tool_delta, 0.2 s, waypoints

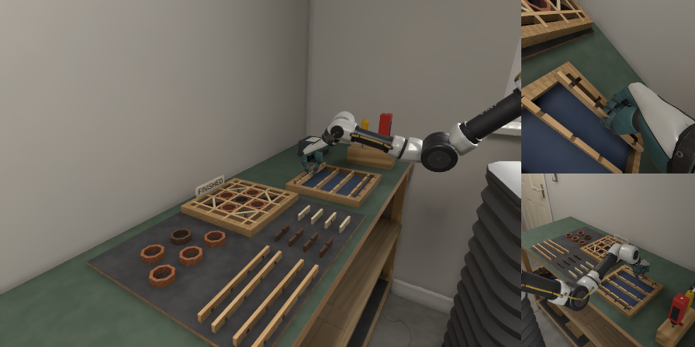R 192 430 1113, 5 100 7, -90 1 44, 3, tips 15 40 125, 20 60 126, 3 57 126, -10 40 66, -21 39 59. Base. Camera 469, -1 36 93, 100 2 0

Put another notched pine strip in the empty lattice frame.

R501500501501500500497t501512496i500494498m501495498r500500500l500500500 B500500500
